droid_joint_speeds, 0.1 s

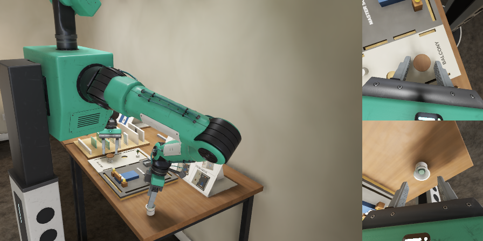R joints 53 75 -109 137 -125 59 106, 211 -284 71, -20 16 -97, -60 -80 0, 64. L joints 55 59 -98 124 78 -56 114, 305 178 73, -29 -37 -88, -80 60 1, 52. Torso joints 766. Base. Camera -410 -1091 757, 65 68 -33, 73 -68 3

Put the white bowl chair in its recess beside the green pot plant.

[-0.18, -0.17, -0.02, -0.26, -0.14, -0.16, 0.01, 0.42, 0.21, 0.37, 0.17, 0.16, 0.05, -0.18, 0.13, 0.52, 0.000, 0.000, 0.000, 0.00]
